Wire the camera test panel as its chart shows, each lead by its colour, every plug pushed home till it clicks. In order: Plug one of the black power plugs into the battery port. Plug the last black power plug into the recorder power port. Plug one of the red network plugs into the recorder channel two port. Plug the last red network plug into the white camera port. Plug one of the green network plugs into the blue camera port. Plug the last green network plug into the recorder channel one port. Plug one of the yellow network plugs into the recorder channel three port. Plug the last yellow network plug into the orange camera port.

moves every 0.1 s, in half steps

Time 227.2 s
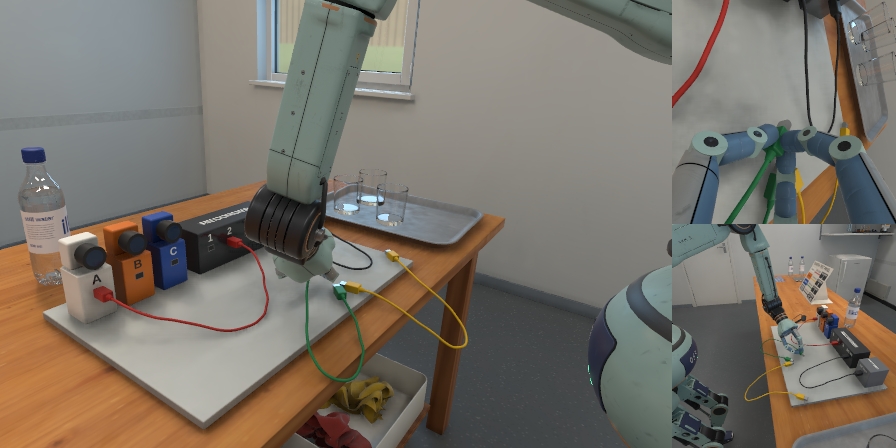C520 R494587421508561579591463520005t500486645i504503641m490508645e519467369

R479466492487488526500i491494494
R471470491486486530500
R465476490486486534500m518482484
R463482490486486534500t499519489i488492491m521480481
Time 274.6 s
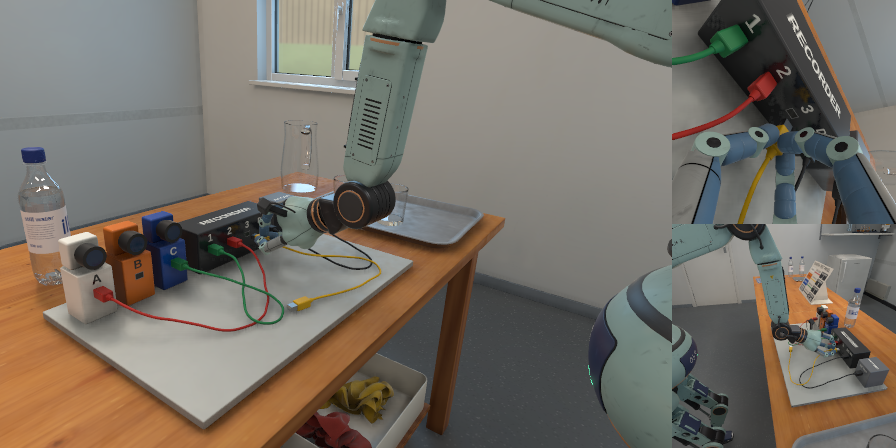C520 R470584446430546554535456583005t500486645i502502641m488508646e532472400

R489498505502498504500t499521488
R483498508505496505500
R489502509t499522487i497499499m520475479
R495504509
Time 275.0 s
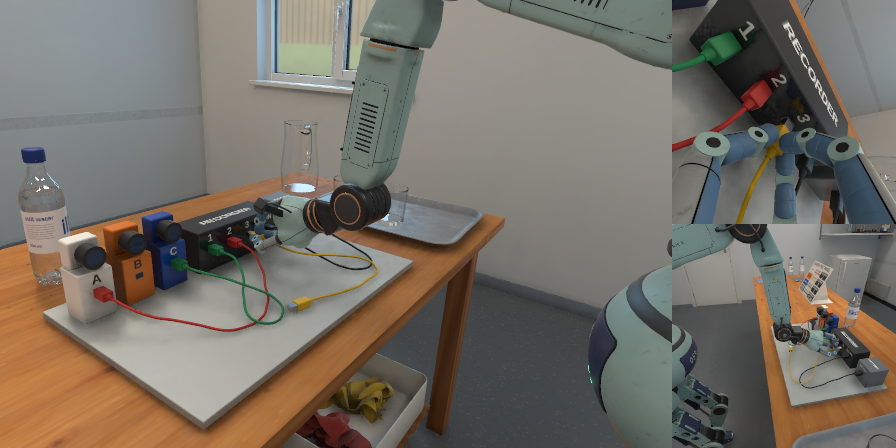C520 R468584448428544554535456583005t500486645i502503641m488508645e532474400

R495504509t499523486m521474478
R491502507t499524485i496498498m522474477
R489500507t499524485m523473476
R487500510t499526482i494497496m525472473
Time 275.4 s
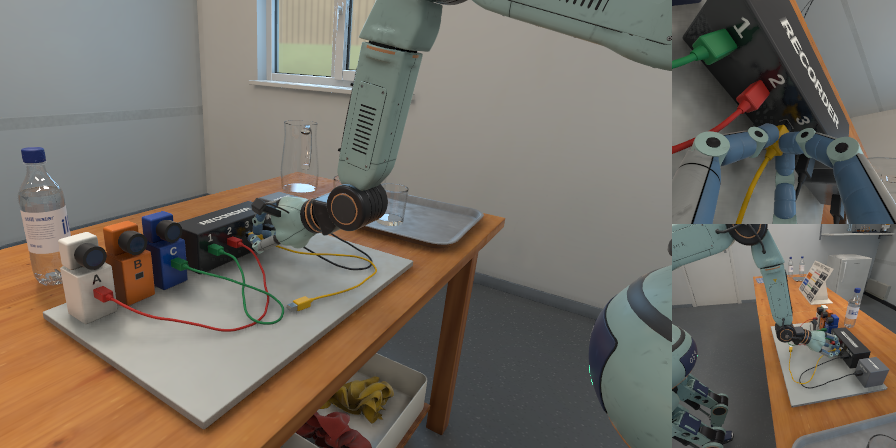C520 R467585449428544554535456583005t500486645i502503641m488508645e532475401

R483502512t499528481i491495494m528471470
R483502512t499526482m526472471
R481502512t499526483
R481504512t499526483i492495495m526472472
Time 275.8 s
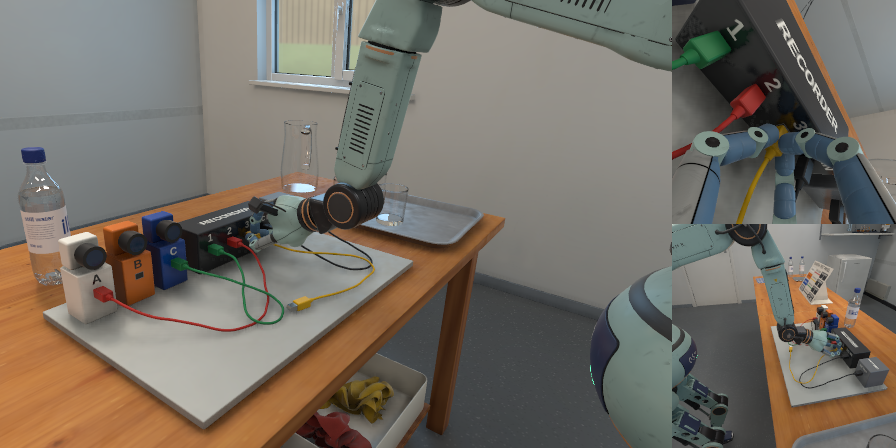C520 R465585451428544554535456583005t500486645i502502641m488508645e532475401

R487504510t500525484i481488482m530482475
hold
hold
R495502505t500517491i487491490m520486486
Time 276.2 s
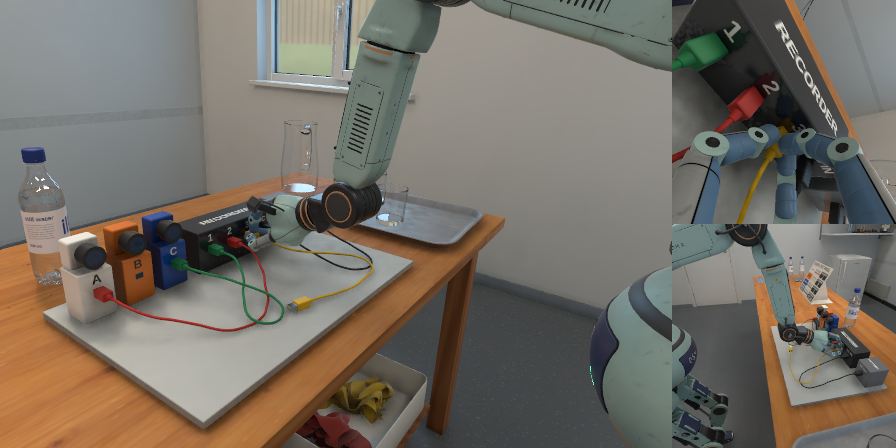C520 R465584451428544554535456583004t500487645i501503640m489509645e531475401

R500500500t500504498i497498498m505496497
Rt500498500i501501500m498500500
Rt500496500i503502500m497501500
Ri504502501m497500500
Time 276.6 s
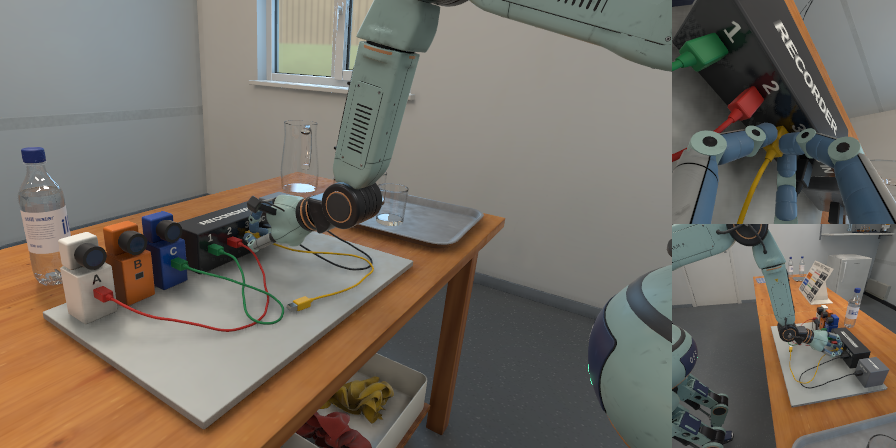C520 R465584451428544554535456583009t500484645i502503640m487511645e531475401

Rt500498500m498500500
Ri502501500
R502500500t500501500
R504498498500498500500t500497501i509504503m497501501
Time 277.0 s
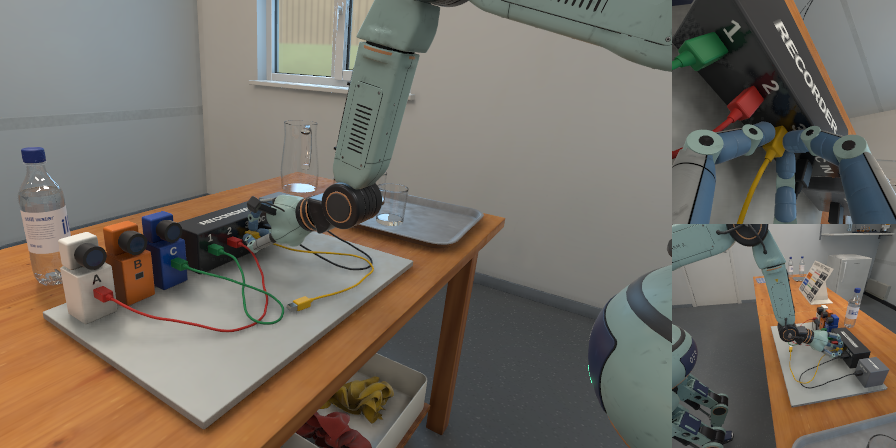C520 R465584451428544554535456583013t500482645i505505641m485511645e532475401

R517484488500496500500t500496501i511505505m496501501
R533468476500492498500t500496501i511505505
R541466469498480498500t500497501i508504503
R540472467498468496500
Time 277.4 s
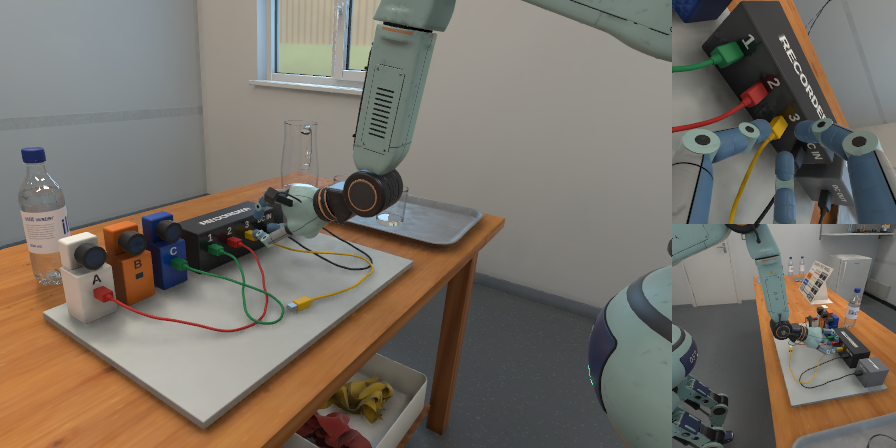C520 R470579446424545548528456585026t500478646i517510646m481512646e535468401

R541480469498464496500m499500500
R539486469498462496500
R536492467497462494500i501500500
R536494467497460494500
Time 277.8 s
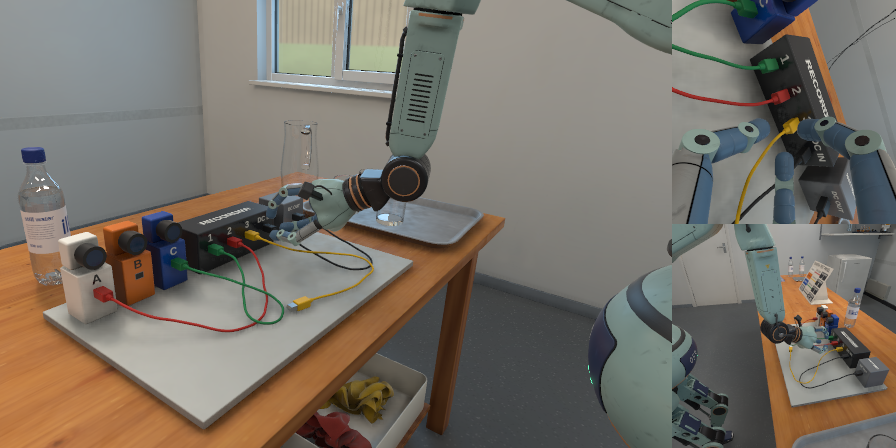C520 R479576438416548523499456590029t500477647i519511646m481512646e544462407

R534496468498460496500
R533498470498460496500
R533498470499460494500
R533500470499462494500
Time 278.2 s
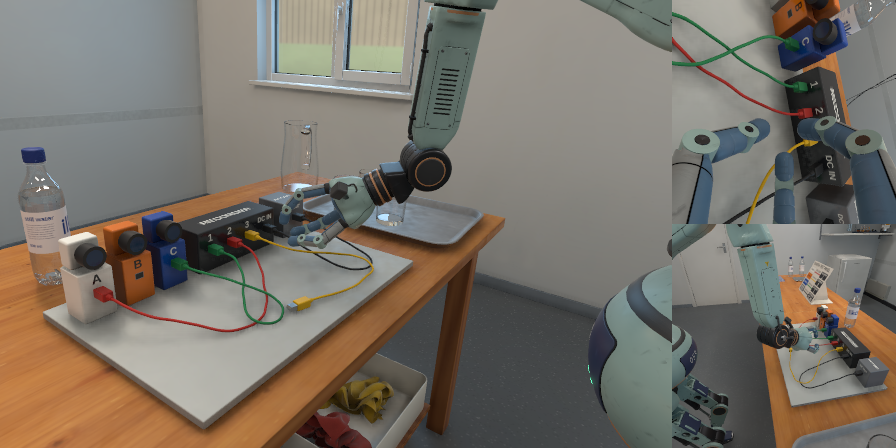C520 R487575430414552499473457586029t500477647i520511646m480512646e551460411

R530502468499462494500
R528504468499460494500
R528506468500460496500
R530510468500462496500
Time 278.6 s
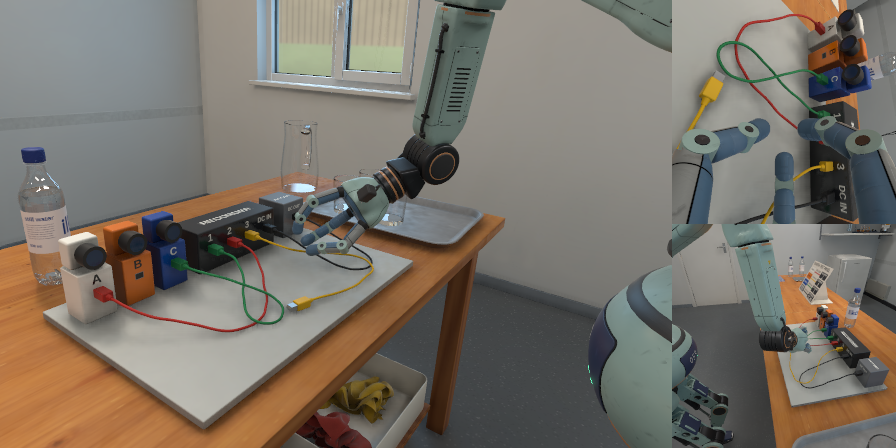C520 R493577423420555475448458575029t500477647i520511646m480512646e555460414

R528514464502462496500
R526516465502462496500
R522524465501462494500
R516532466502464496500
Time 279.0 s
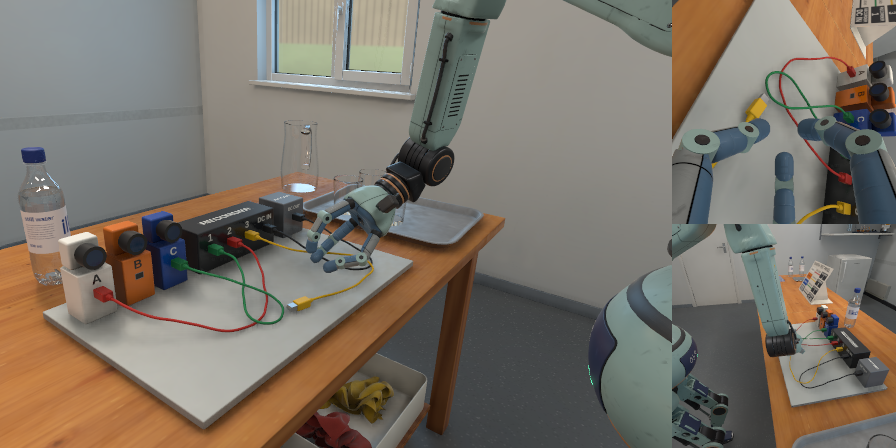C520 R499581414432558456428459557029t500477647i520511646m480512646e555463416

R507534473502470496500
R498530482502476498500
R497518492502486498500
hold
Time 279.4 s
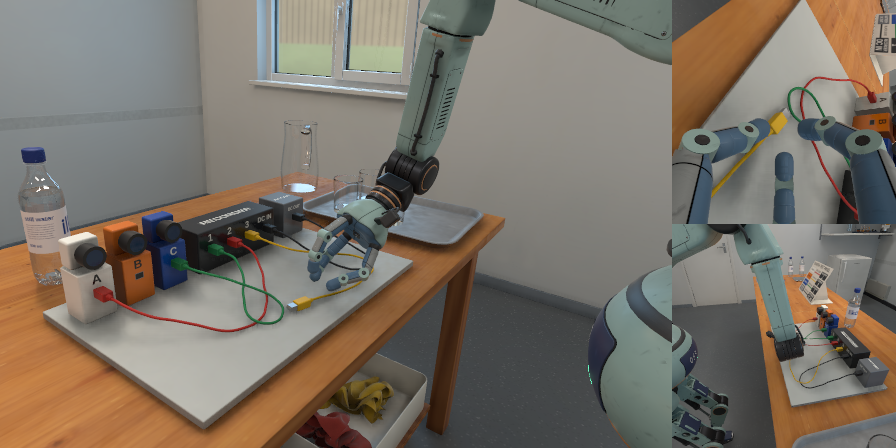C520 R499586411440560447420460546029t500477647i520511646m480512646e552468417

R500500500
hold
R498502498t500501500
R487506492t500505498i495497498m505497498
R476512485500502500500t500501500i500500501m499500500
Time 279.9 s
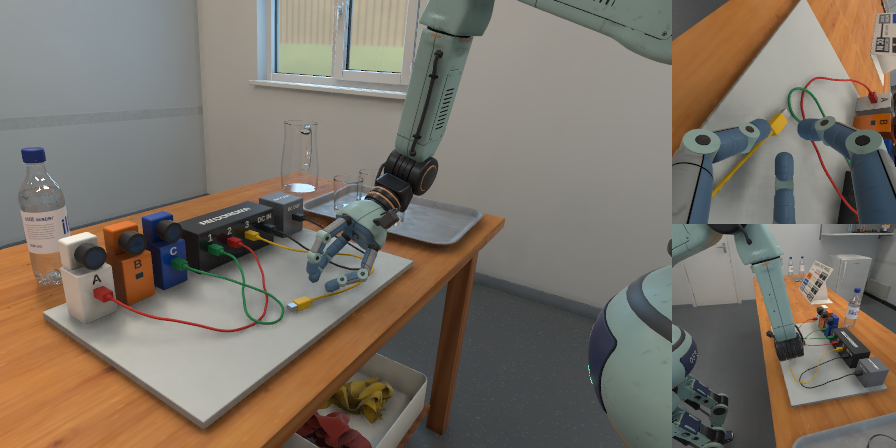C520 R498587410440560447420460546027t500479646i519511646m481511646e551469417

R472520483t500505498i493496498m506496498
R476526483t500498501i501501501m499500501
R484528488
R491526495
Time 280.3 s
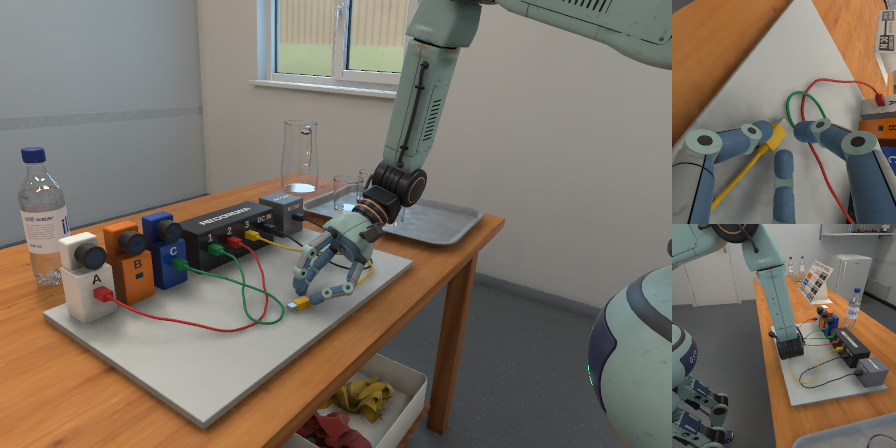C520 R493591407439560447421460546022t500480646i516509646m483509645e547473416

R498516498
hold
R500502500
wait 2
Rm499501501
Rt500504500i496498500m503498500
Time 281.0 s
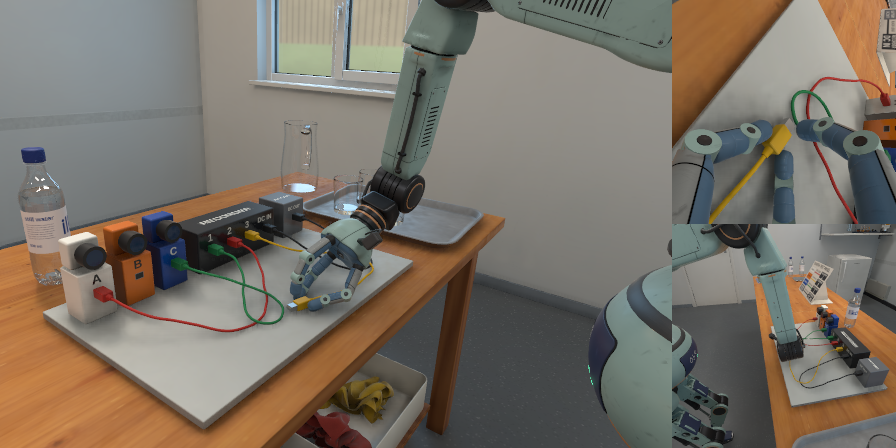C520 R493594407439560448421460546025t500479646i518511646m482510646e547475416

R500502498
Rt500504500i496497500m504497500
R500500500t500504500i496497500m504498500
Rt500499500i499499500m500499500
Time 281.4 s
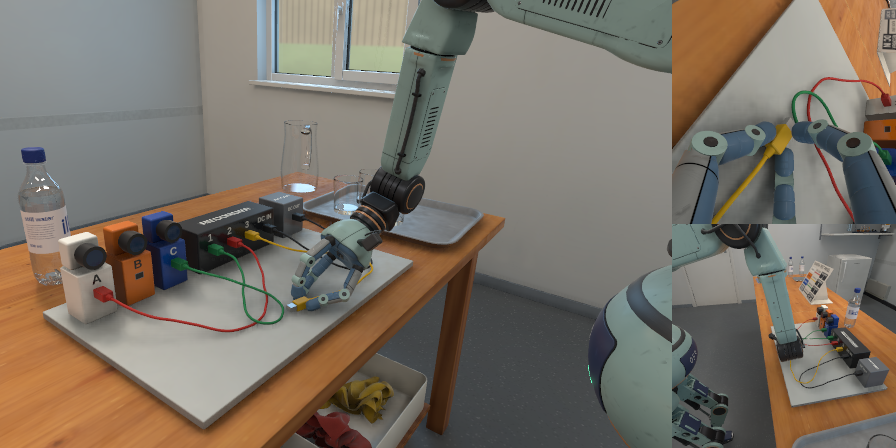C520 R493594406439560448421460546017t500483647i514508647m485509647e547475416

Rt500509495i489494493m511493493
Rt500518490i479488485m522486484
Rt500524486i474485479m528483478
R500498500i482490486m525481480
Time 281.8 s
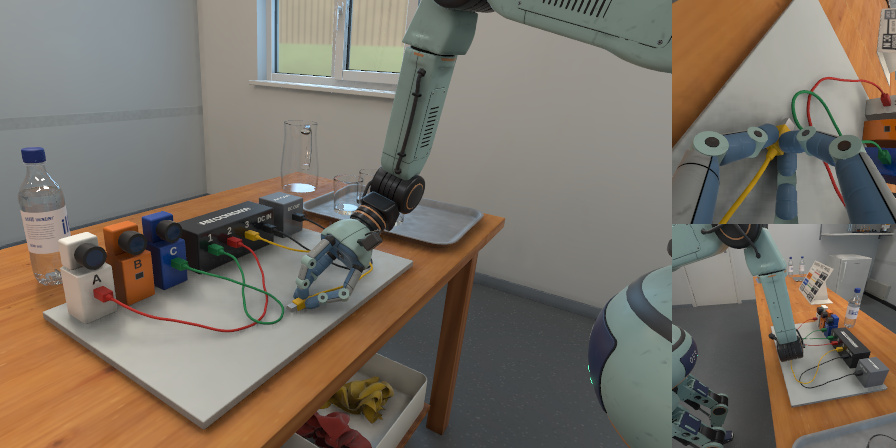C520 R493594407439560448421460546006t500486645i503502640m489510645e547475416

R500492500t500516491i492495495m519484486
R500484500t500514492i494496497m516484488
R500472500
R500466500i494497497m516483487
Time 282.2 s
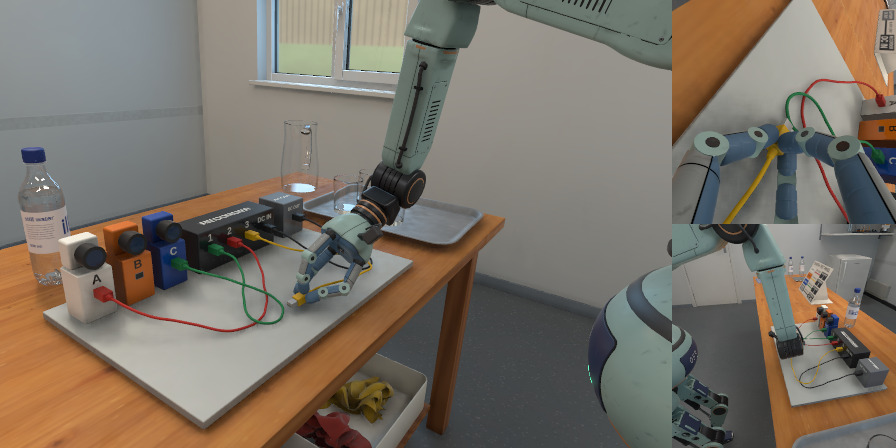C520 R493590407439560448421460546005t500486645i502501640m489510645e547472415

R500476500
hold
Rt500515492i495497497m516482487
hold
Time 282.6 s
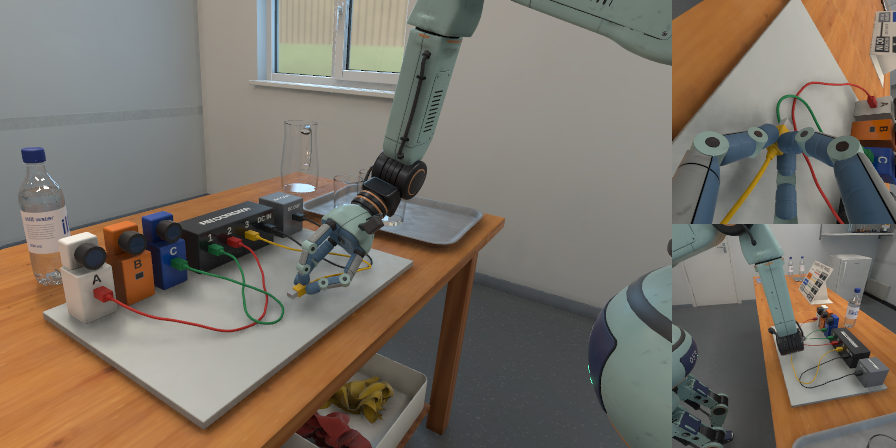C520 R493587406439560448421460546005t500486645i502501640m488509645e548469414

R500496498500502502500t500516491i494497496m517481485
R495478491500512502500t500517490i493497495m518480484
R486460482498522502500i493497496
R474458467496530502500m518479484
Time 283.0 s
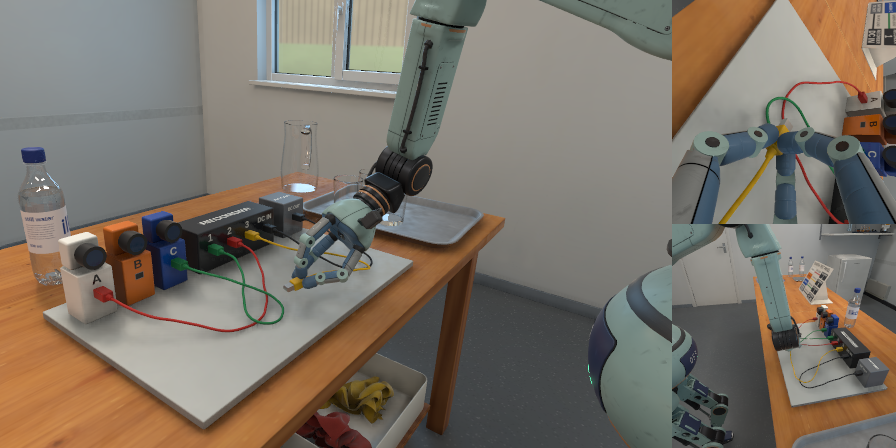C520 R491583405434559453426459553005t500486645i502501640m488509645e548464412

R462464454497536504500t500518490
R456472453498540504500
R453478457498540504500t500521487i491496494m521477480
R449484462498540504500t499523485i488494492m524476477
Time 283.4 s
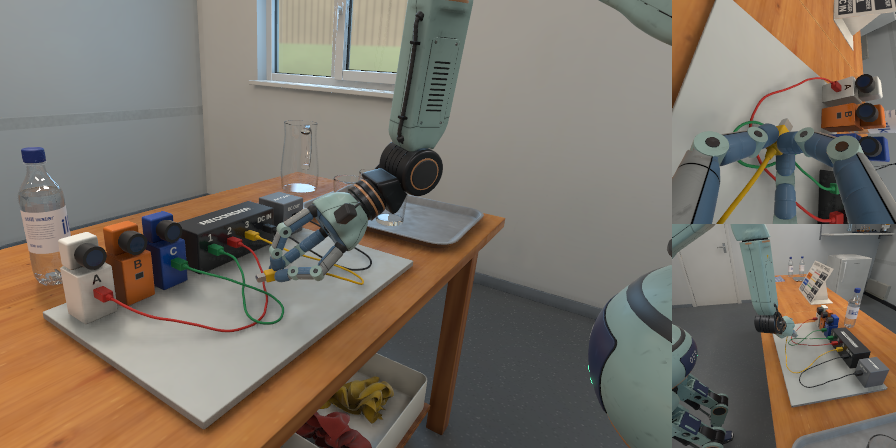C520 R482576396422556472445459572004t500486645i502501640m488508645e542457401

R446490468498538504500t499521487i492496495m521477480
R442496473501540506500t499523485i489495493m524476477
R443502479501540506500t499526483i487493490m527474473
R441508481501540506500
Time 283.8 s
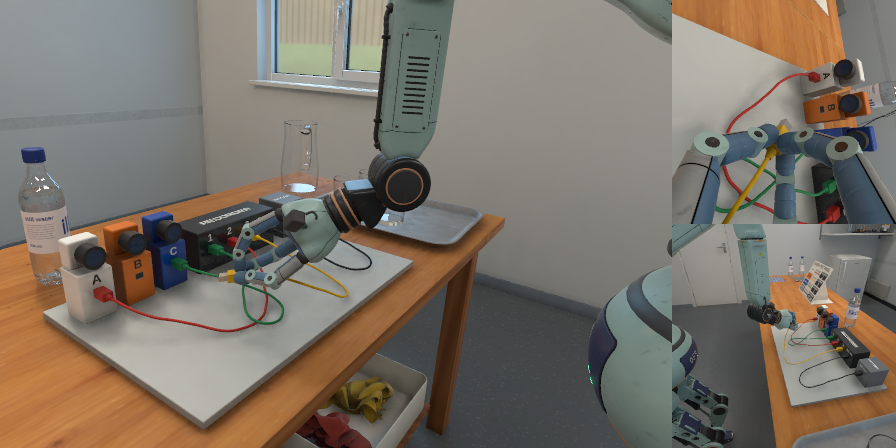C520 R469575390415553495469458585004t500486645i501501640m488508645e533457388

R440512487501540506500i487494490
R439514493500540504500t499526482i488494491
R437514500503540506500
R436518506503540506500
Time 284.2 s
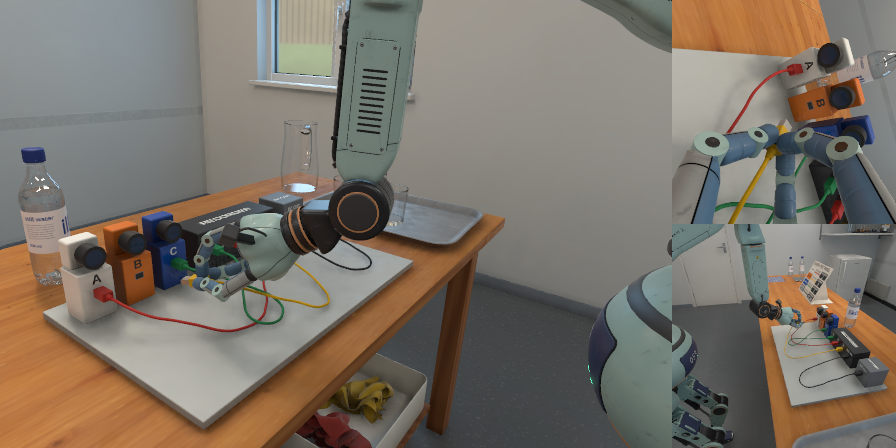C520 R456578389415549520497457590004t500486645i501501640m488508645e524462375

R435518516503540506500
R436520524503540506500t499526482i489495492m526473472
R439524530502540504500
R447522529502532504500
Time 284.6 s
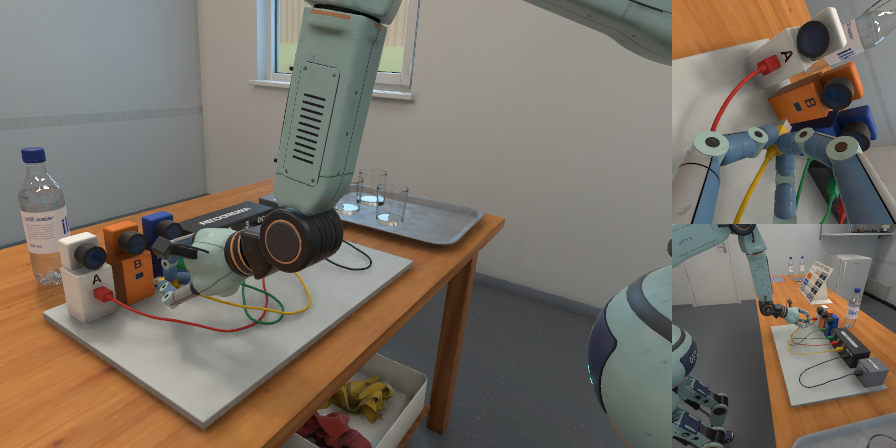C520 R443582394423546544524457587004t500486645i501501640m488508645e517471366

R457518525502526504500
R476510517t499526483i490495493m526472473
R491504507
R498500502500502500500t499524485i493497496m523473476
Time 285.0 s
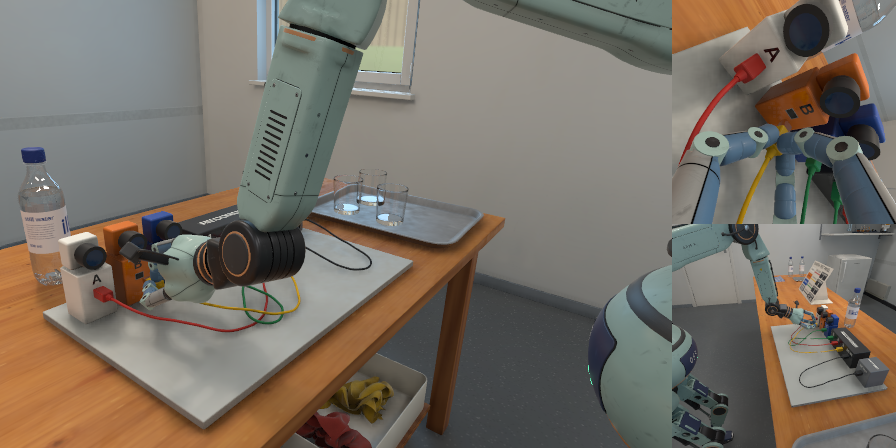C520 R438585398428545553534456583004t500486645i501501640m488508645e515476364

Rt499518489i499501501m517476483
Rt499519488i500501501m518476482
R498498500t499520488m519476481
R490496503502496502500t499521487
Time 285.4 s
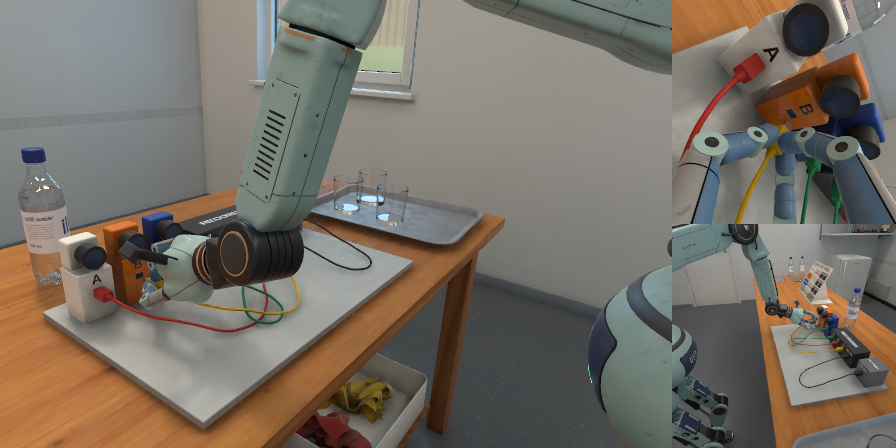C520 R437584398429545554535456583005t500486645i502502641m488508645e514476363

R483496506504492503500
R487502510t499521487i498499499m520475480
R493504509t499522486i497499498
R493504509t499522486m521475479
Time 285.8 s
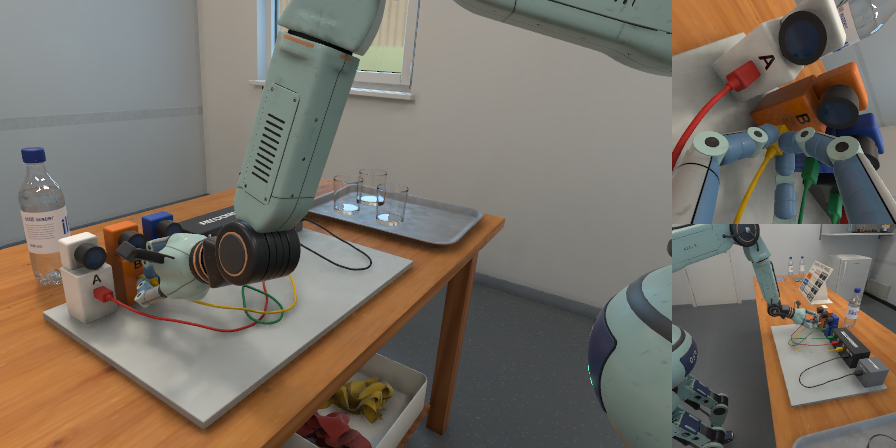C520 R435584399426543552533455583005t500486645i502502641m488508645e514478365

R493502507t499523485m521474478
R491500507t499523485i496498498m522474477
R487500508t499526483i494497496m525473474
R483502510t499527482i491495494m527472471
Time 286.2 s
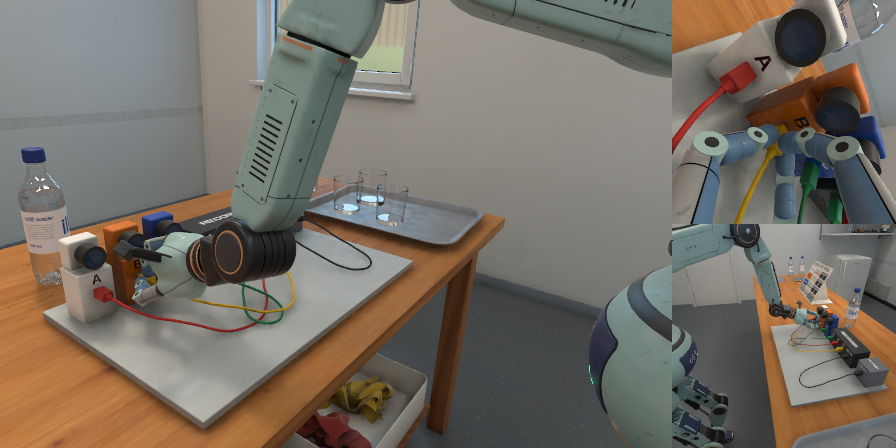C520 R433585401426543552533455583004t500486645i502502640m488508645e514479366

R483502510t499526483m525472473
R481502512t499525484i492495495m525472474
R480504515t499525484
Rt500524485i482489483m529482476
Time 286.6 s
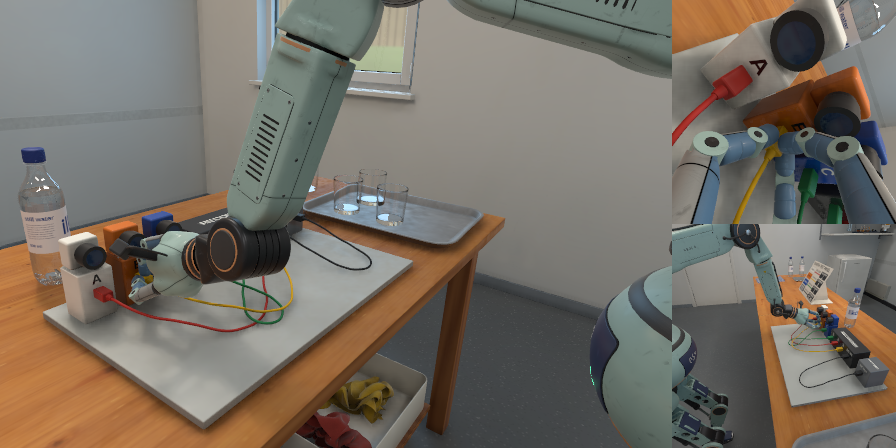C520 R432585401426543552532455583004t500486645i502502640m488508645e514480366

hold
hold
R493502505t500518490i486491489m522485484
R498500500t500506497i495497497m508494496
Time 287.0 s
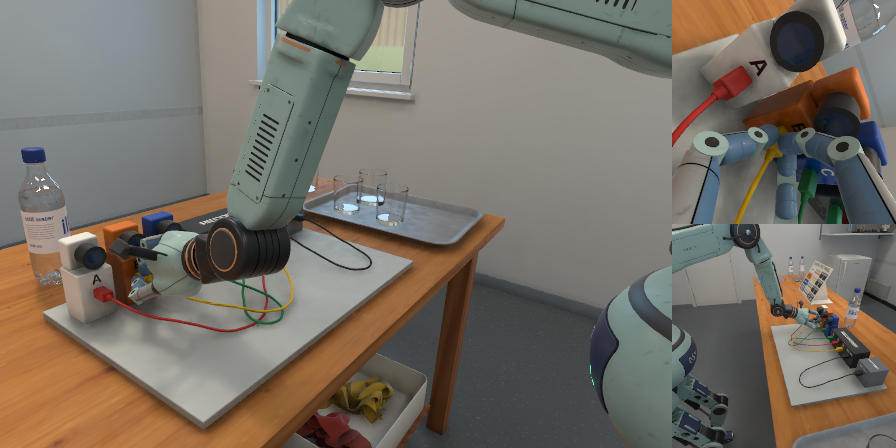C520 R432584401426543552533455583004t500486645i502502640m489509644e514479366

R500500500t500499500i501500500m499500500
Rt500497500i503501500m497501500
Rt500497500i503502500
Rm498500500
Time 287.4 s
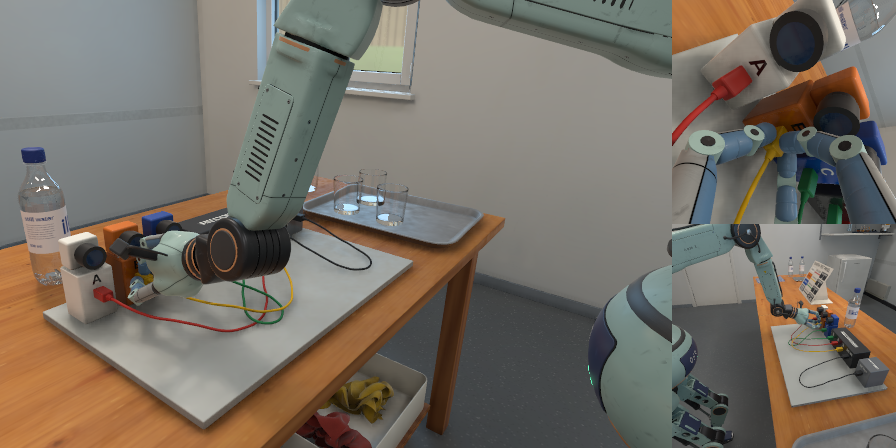C520 R432584401426543552533455583009t500483645i503502640m487511645e514479366

hold
hold
R517482488t500495500i509505502m495503500
R537462473500500498500t500482501i523513505m483508501
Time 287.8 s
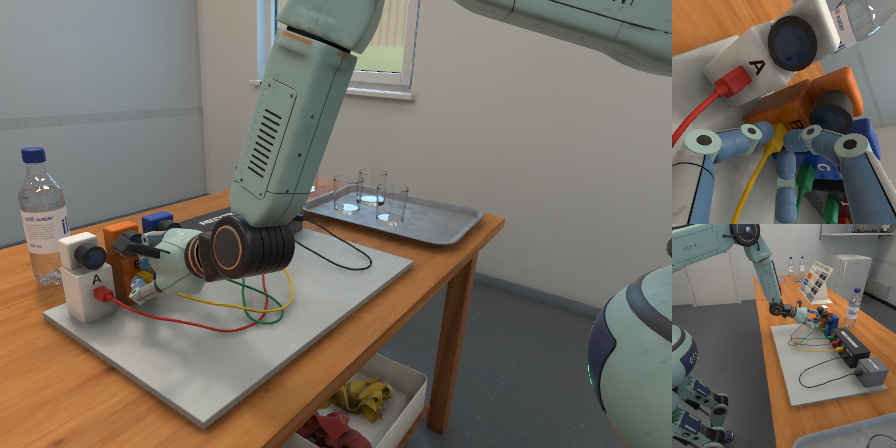C520 R433583401426543552533455583014t500481645i506505640m485511645e515477366

R550444464497500494500t500482501i524513505
R556434461495500493500t500487501i518510504m487506501
R558428461493500491500i510505502
R558426461492500487500
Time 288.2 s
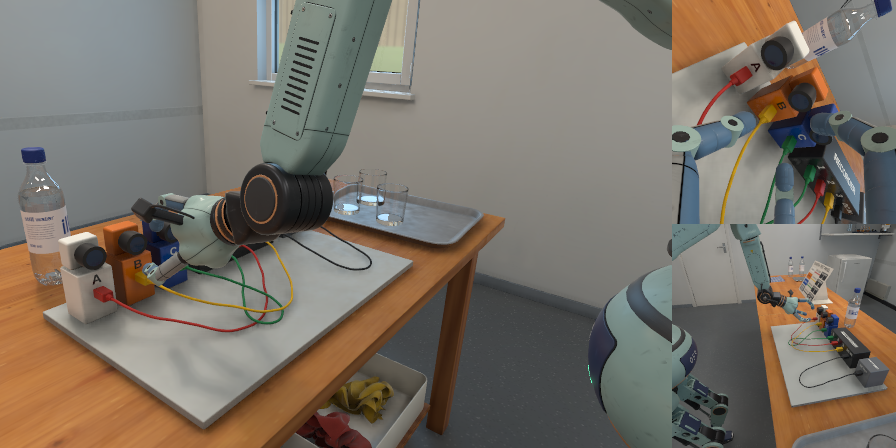C520 R445570392428548550530457585056t500463646i530518646m469519646e521459361

R556424463492502487500t500499500
R554426465493502489500i502501500
R545440470495502491500
R532458478495500493500
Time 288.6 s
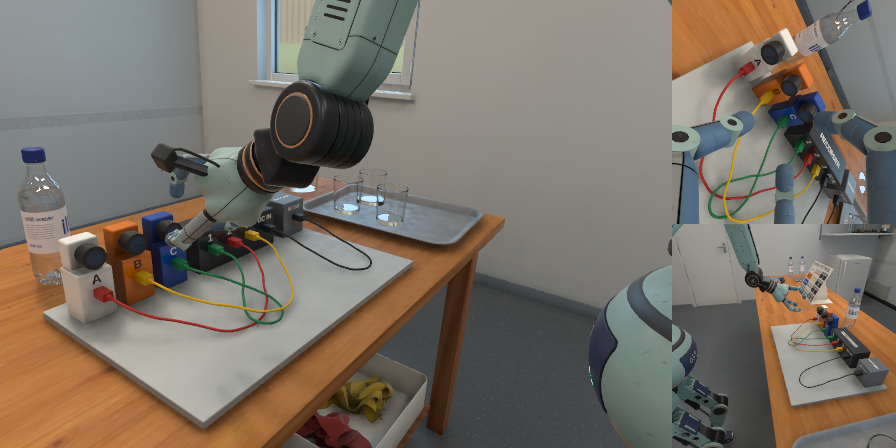C520 R457554384432556548527459587059t500462646i533519646m468519646e533441357

R517476488498500496500
hold
hold
hold
hold
